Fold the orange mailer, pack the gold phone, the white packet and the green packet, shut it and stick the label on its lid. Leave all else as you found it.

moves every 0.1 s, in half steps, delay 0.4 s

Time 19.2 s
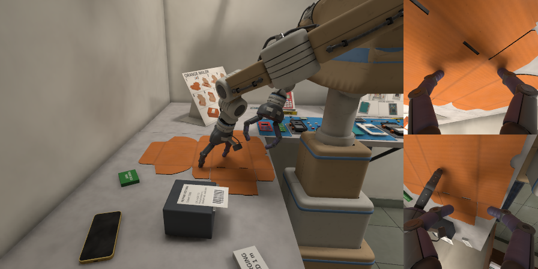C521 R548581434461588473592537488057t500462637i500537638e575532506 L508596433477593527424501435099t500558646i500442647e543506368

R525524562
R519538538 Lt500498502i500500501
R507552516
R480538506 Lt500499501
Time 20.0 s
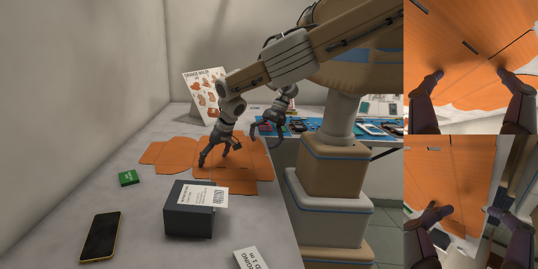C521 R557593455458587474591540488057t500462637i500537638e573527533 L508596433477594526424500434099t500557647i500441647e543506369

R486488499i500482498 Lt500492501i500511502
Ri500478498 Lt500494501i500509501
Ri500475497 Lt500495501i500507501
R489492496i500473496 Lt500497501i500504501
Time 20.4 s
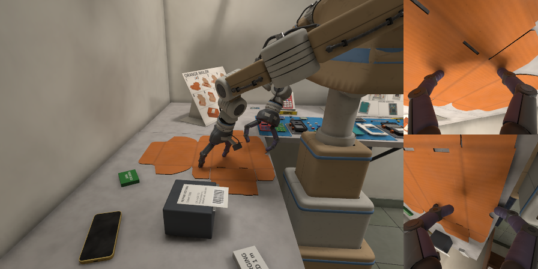C521 R551592456459587473591539488072t500462637i500551638e571525534 L508596433477594527425500434099t500558646i500442646e543506369

R478478498i500473495
R466466498i500472495 Lt500496501i500501501
R455466500i500471494 Lt500496501i500499501
R459474500i500501501
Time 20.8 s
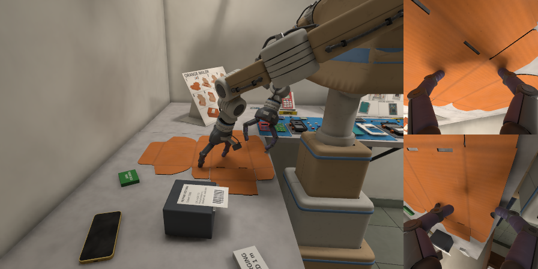C521 R550591456460587473591539488070t500462637i500550638e571525534 L507596433477594527425501434098t500559646i500444646e543506369

R457482502i500512504
R457492502i500515504 Li500499501
R459502502
R461510503t500501499
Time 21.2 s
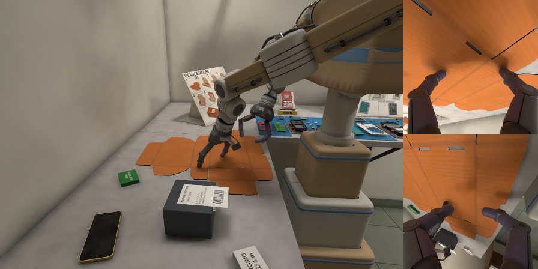C521 R544586457459587473591539487044t500462637i500523634e570524533 L507596434477594527425501434098t500561646i500445646e543506369

R465516502 Li500498501
R469522502
R473528501t500499500 Lt500497501
R479528502t500499501
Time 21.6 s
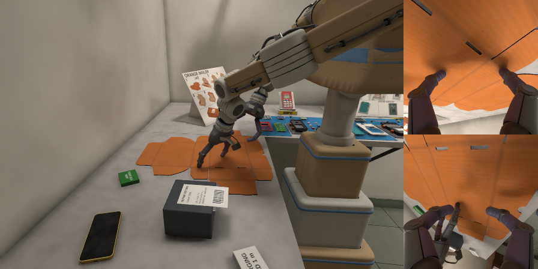C521 R535585457459587473591539487056t500462637i500535637e567521532 L507596434477594527425501434098t500561646i500446646e543506369

R489518502500500502500
R500504502t500498504i500506508
R507484507497506495500t500490509i500511509
R512464514492514490500
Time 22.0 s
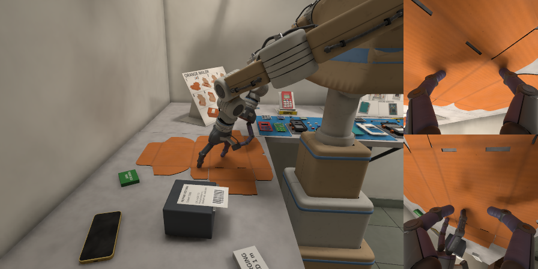C521 R527590458459587473591539487057t500463636i500537637e566521532 L507596434477594527425501434098t500561646i500446646e543506369

R514446525487520485500i500505503
R516434532485526483500
R518432534485528481500
R518438532486528479500e483464523
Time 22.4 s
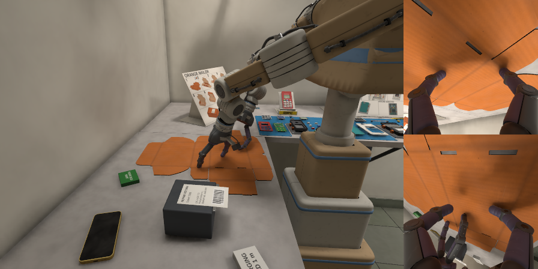C521 R526592458459587473591538485067t500459641i500543643e567521533 L507596434477594527425501434098t500561646i500446646e543506369

R521456526486528479500e479454527
R525468521486528479500e481452527
R527478517486528477500e485454528
R530484516488528477500e487456526
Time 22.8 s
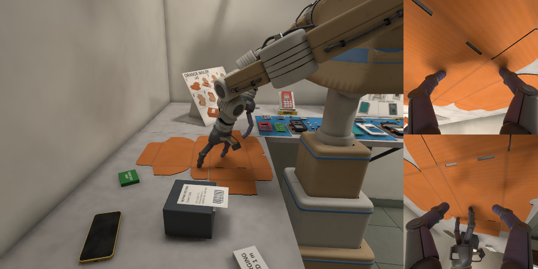C521 R530579465464588470590525466079t500452646i500548646e567518538 L507596434477594527425501434098t500561646i500446646e543506369

R530488514488530477500e496468524
R530492512488528477500e504484521
R530494512486528479500
R530494512486528479500
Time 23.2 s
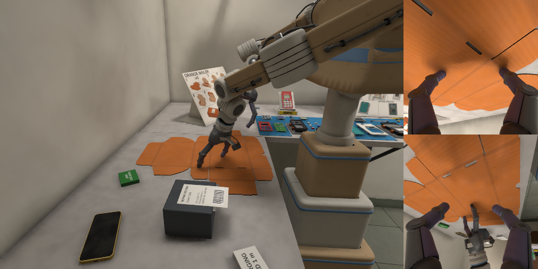C521 R535572470471590467584507446079t500452646i500548646e563509545 L507596434477594527425501434098t500561646i500446646e543506369

R530494512488528479500
R530494512488528479500
R532494512488528479500
R532494512488528479500
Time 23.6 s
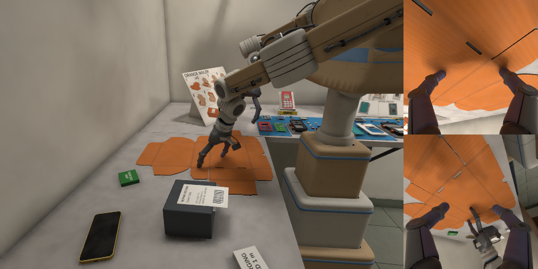C521 R541571473478591464570489429079t500452646i500548646e564505550 L507596434477594527425501434098t500561646i500446646e543506369

R530496512486528479500
R528496511486528479500
R528494511489524482500
R525494509491522484500
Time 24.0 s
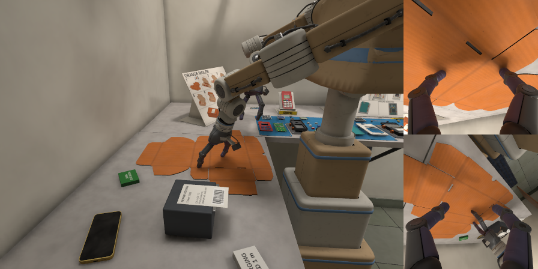C521 R548570476484590460551472418079t500452646i500548646e569506555 L507596434477594527425501434098t500561646i500446646e543506369

R519496506492518488500
R516498503494512491500
R508498501497506495500
R504498499
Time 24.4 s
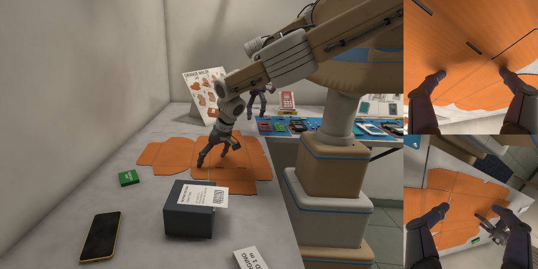C521 R554569478489588454528458413079t500452646i500548646e575506562 L507596434477594527425501434098t500561646i500446646e543506369

R500498498500500500500
hold
hold
hold
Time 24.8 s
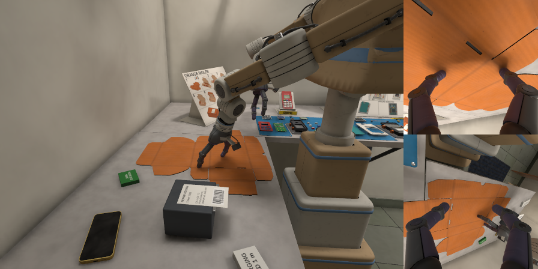C521 R557569480490587451516453413079t500452646i500548646e579506565 L507596434477594527425501434098t500561646i500446646e543506369

hold
R503498496
R501498494
hold
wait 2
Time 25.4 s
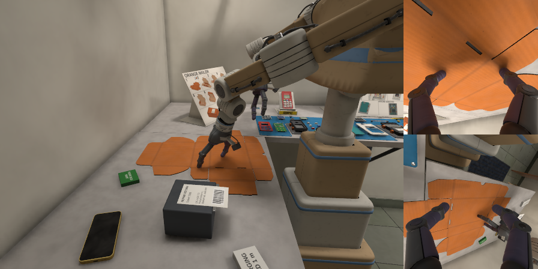C521 R557569480490587451516453413079t500452646i500548646e579506565 L507596434477594527425501434098t500561646i500446646e543506369

R502500488502492502500t500508495i500489491
R500504478505484507500t500510495i500491498
R498510469508476512500t500516499i500479498
R499512463508472514500t500503497i500497496
R500512459509470516500t500504498i500493498
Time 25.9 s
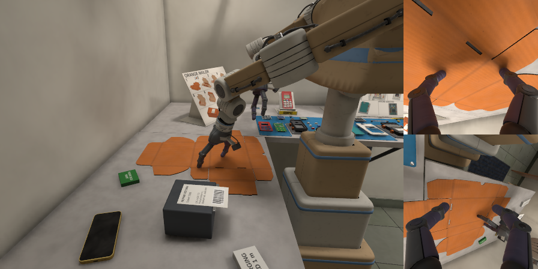C521 R557569479490587451516453413079t500452646i500548646e579506564 L507596434477594527425501434098t500561646i500446646e543506369

R500512459509468516500t500511496i500484494
R498512459509468516500t500498496i500505497
R500514459510468514500t500501500i500497498
R500512459510470514500t500490501i500513499
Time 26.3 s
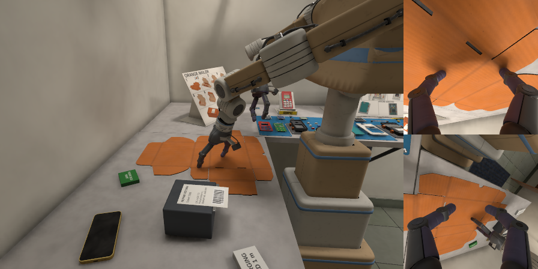C521 R556571474491588453533458415049t500466642i500532642e574509558 L507596434477594527425501434098t500561646i500446646e543506369

R499512461509468516500t500497501i500504500
R497512461509468516500t500505499i500493497
R500514459509468516500t500499498i500503500
R500514459509468516500t500502499i500496498
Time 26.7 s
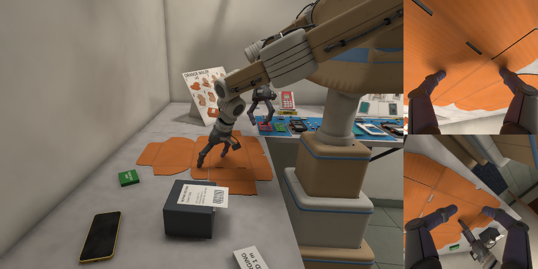C521 R556574465492590457557469424046t500467638i500529638e567511548 L507596434477594527425501434098t500561646i500446646e543506369

R499512461509470516500t500495499i500508501
R499512461509470516500t500497499
R500512459509468516500
R500514459509468516500
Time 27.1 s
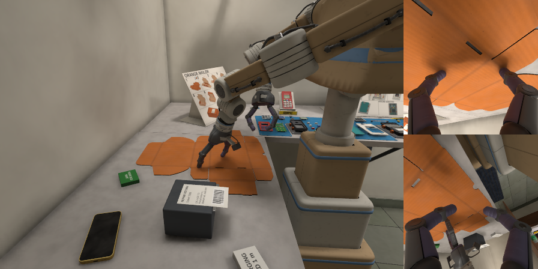C521 R555578457492592461576481438044t500468638i500529636e562512537 L507596434477594527425501434098t500561646i500446646e543506369

R499512461507468516500
R498514457509464516500e488490447
R499516453511464518500
R500514459509468516500
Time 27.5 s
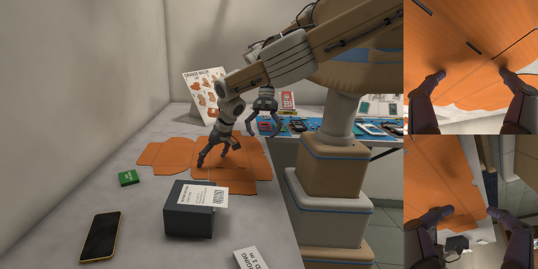C521 R555581449490593465590494457056t500463637i500536637e559513525 L507596434477594527425501434098t500561646i500446646e543506369

R499514471506476511500
R499534486503488507500
R497556495
R498556502
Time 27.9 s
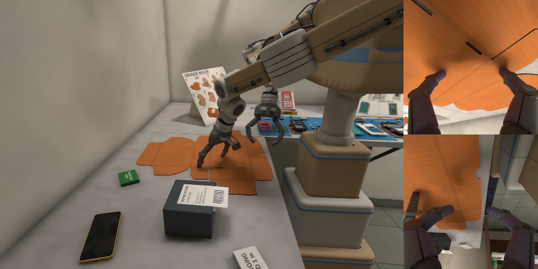C521 R554584440487594469598508482057t500463637i500536637e556512514 L507596434477594527425501434098t500561646i500446646e543506369

R495540503499500504500
R485516503499502516500 L518524491
R475498503501506529500 L523526488
R479490504501506537500 L523528488
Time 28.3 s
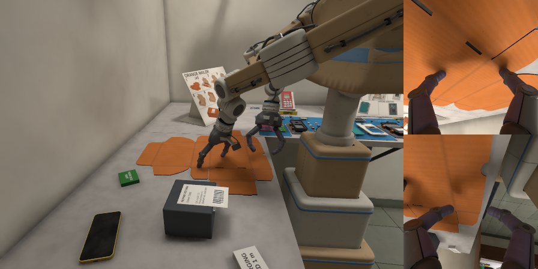C521 R553592435485594470599513493057t500463637i500536637e558514509 L507596434477594527425501434098t500561646i500446646e543506369

R487488504501506539500i500498501 L523528486
R493488503501508537500i500493501
R495486503502508533500i500490501
R496488501502506523500i500488501
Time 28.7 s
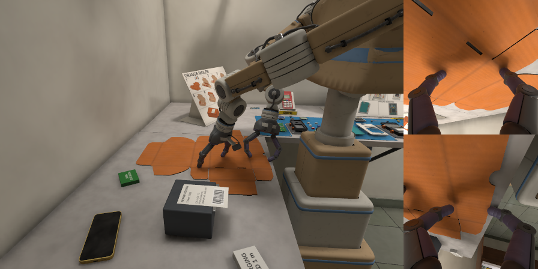C521 R550597436476592470597523492060t500463637i500539637e560516510 L508596434477593528425501434098t500562646i500446646e543506368

R494488501502502513500i500485501
R494490501500502508500i500482500
R494490499i500480499
R492490499i500477498
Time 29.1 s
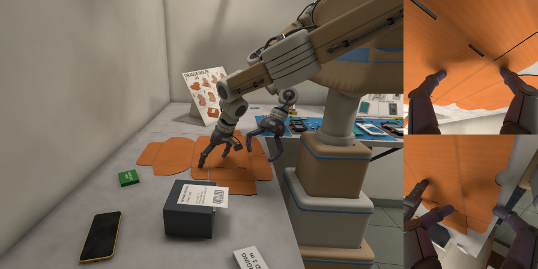C521 R550594436454584472588545489067t500463637i500547637e561518509 L508596433477593528425501434099t500562645i500447646e543506368

R490490498i500476497
R490488500i500474496
R490486500i500473495
R488486500i500472494
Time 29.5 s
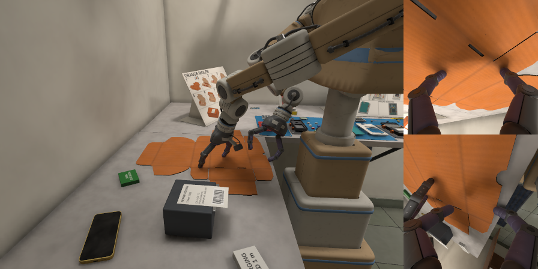C521 R550592437449582473586550488068t500463637i500548639e562519508 L508596433477593528425501434099t500562645i500446646e543506368

R486486499i500471494
R488482500499502504500i500470493 L514528488
R488480500i500469493
R482476501500502498500i500469492 L512528490
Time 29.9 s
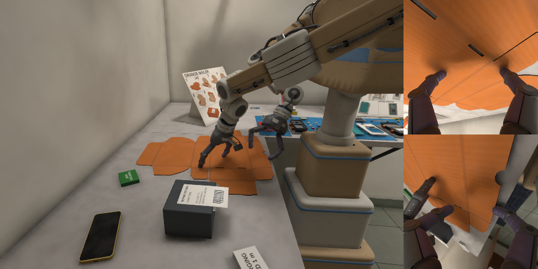C521 R550591436450582473586549489066t500463637i500546639e562520509 L508596433477593528425501434099t500562645i500447646e543506368

R473470501500500492500i500471492e501502506 L510526490
R463470503500500490500i500472492 L510526492
R458474504500500488500i500478494 L510526492
R483476503500500488500i500487497 L507526493
